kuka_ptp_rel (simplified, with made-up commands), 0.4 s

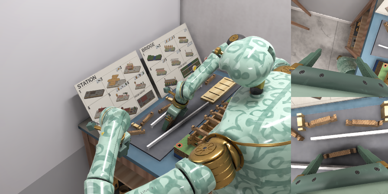R joints 104 34 -122 106 78 -62 95, 528 -157 28, 34 5 -94, 14 -99 -1, 110. L joints 73 67 -50 130 125 -126 101, 426 300 204, 20 0 -98, -1 -100 0, 110. Torso joints 271. Base. Camera -203 788 1037, 55 -59 -59, -75 -66 -5

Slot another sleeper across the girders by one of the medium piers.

R: PTP_REL {A1 -0.63, A2 -0.20, A3 -0.05, A4 -0.39, A5 -0.62, A6 0.26, A7 0.13}
R: GRIP(94.0)
